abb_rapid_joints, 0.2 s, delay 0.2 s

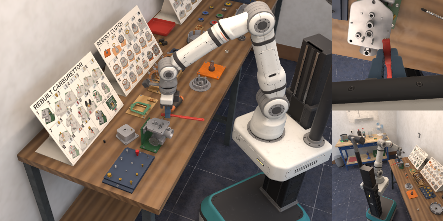R joints 22 12 115 0 54 12, 460 -164 1003, -1 1 -100, -57 -82 0, 11. Torso joints 464. Base. Camera 1066 941 2119, -36 -66 -66, -88 47 0
MoveAbsJ [22.5,11.6,115.4,0.4,53.8,11.9], vmax, fine, tool0;
g_MoveTo 10.9;
Set_torso [464.2];
Set_base [0.0,0.0,0.0];

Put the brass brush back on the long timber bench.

MoveAbsJ [26.8,11.2,114.8,0.3,54.4,7.7], vmax, fine, tool0;
g_MoveTo 0.2;
